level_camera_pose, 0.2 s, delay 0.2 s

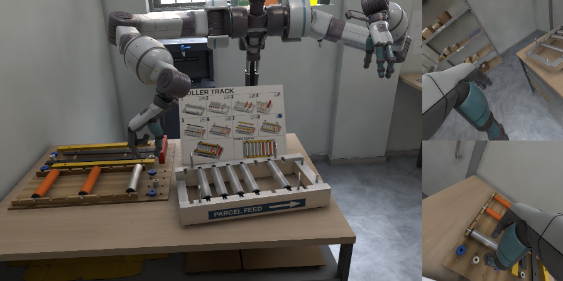R -239 517 1053, 3 100 -1, -100 3 -7, 23, tips 21 27 153, 22 89 154, 9 54 92. L 601 332 1311, 0 100 0, -4 0 100, 119, tips 21 14 152, 30 -130 154, 6 -130 154. Base. Camera 1512, -2 42 91, 100 5 0
R440629513503600499400503493023t500500500i500500500m500500500 L650583578500600500496500600119t500500500i500500500m500500500 B500500500

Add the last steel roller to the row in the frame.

R425643520495600500400495497023i499500500
